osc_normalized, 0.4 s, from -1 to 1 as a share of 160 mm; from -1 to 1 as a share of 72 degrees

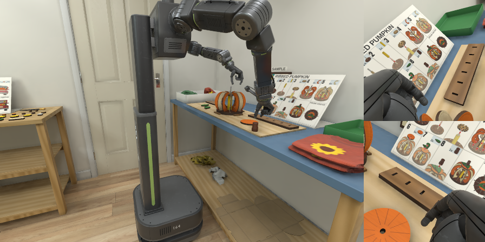R 435 -319 863, -6 34 -94, 98 17 0, 22, tips 13 16 105, 13 63 105, 5 37 62, -8 34 56, -17 33 50. L 493 -47 1016, -13 -16 -98, -83 56 1, 22, tips 12 -15 105, 13 -63 105, 5 -36 63, -8 -34 55, -18 -33 50. Base. Camera -242 -980 1088, 34 90 -28, 94 -35 -1

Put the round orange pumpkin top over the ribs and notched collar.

[0.000, 0.000, 0.000, 0.000, 0.000, 0.000, 0.45, 0.000, 0.000, 0.000, 0.000, 0.000, 0.000, 0.000, 0.000, 0.000, 0.000, 0.000, 0.000, 0.000, 0.000, 0.000, -0.153, -0.425, -0.404, -0.046, 0.018, 0.139, 0.46, 0.000, 0.000, 0.000, 0.000, 0.000, 0.000, 0.000, 0.000, 0.000, 0.000, 0.000, 0.000, 0.000, 0.000, 0.000, 0.000, 0.000, 0.000]
